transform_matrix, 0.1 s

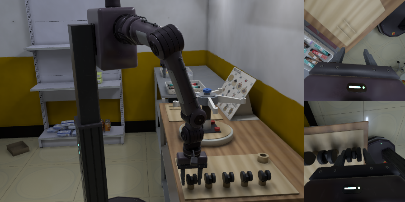R 193 -503 44, 1 5 -100, -94 33 0, 52. L 520 417 252, 0 0 -100, -93 -37 0, 59. Base. Camera -298 -1377 693, 34 89 -30, 93 -37 -3
right matrix: -0.329 -0.944 0.014 0.193 -0.943 0.330 0.047 -0.503 -0.049 0.003 -0.999 0.044; gripper: 0.052
left matrix: 0.372 -0.928 0.001 0.520 -0.928 -0.372 0.002 0.417 -0.001 -0.002 -1.000 0.252; gripper: 0.059
base: 0.000 0.000 0.000

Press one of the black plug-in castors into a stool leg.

right matrix: -0.329 -0.944 0.014 0.193 -0.943 0.329 0.047 -0.503 -0.049 0.002 -0.999 0.044; gripper: 0.016
left matrix: 0.372 -0.928 0.001 0.520 -0.928 -0.372 0.000 0.417 0.000 -0.001 -1.000 0.252
